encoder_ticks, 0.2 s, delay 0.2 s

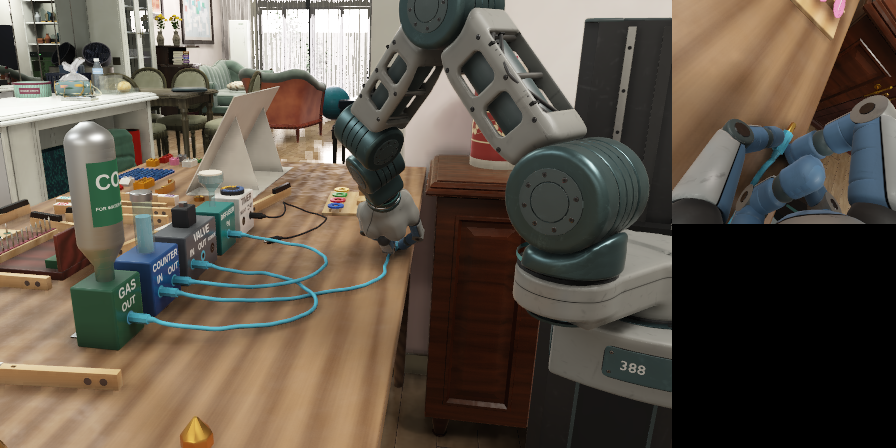R joints 37 80 35 116 37 2 139, -184 -402 19, -70 -6 -71, -8 100 0, 9, tips 0 -13 157, 21 0 125, 0 15 159, 24 0 98. Torso joints 519. Base. Camera 850 -118 380, -89 -35 -29, -37 93 0
2470,2953,2447,3365,2469,2067,3626,9,0,-13,157,21,0,125,0,15,159,24,0,98,519,0,0,2048

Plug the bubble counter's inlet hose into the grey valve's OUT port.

2455,2964,2440,3386,2487,2085,3658,2,0,-10,157,21,0,125,0,12,157,24,0,98,519,0,0,2048
